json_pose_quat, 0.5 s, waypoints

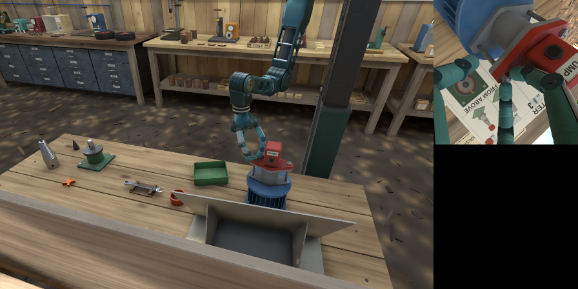R 142 417 202, -46 52 -72, -47 54 70, 34, tips 0 -47 153, 13 7 153, -13 7 153. Base. Camera 50 1076 692, 27 -78 -56, -95 -32 -1
{"arm": {"position": [0.142, 0.417, 0.202], "rotation": [0.135, 0.328, -0.866, -0.352], "gripper": 0.034, "thumb": [0.000, -0.047, 0.153], "index": [0.013, 0.007, 0.153], "middle": [-0.013, 0.007, 0.153]}, "base": [0.000, 0.000, 0.000]}

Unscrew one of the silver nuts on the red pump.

{"arm": {"position": [0.146, 0.424, 0.200], "rotation": [0.249, 0.619, -0.690, -0.279], "gripper": 0.020, "index": [0.009, 0.005, 0.151], "middle": [-0.011, 0.007, 0.152]}}
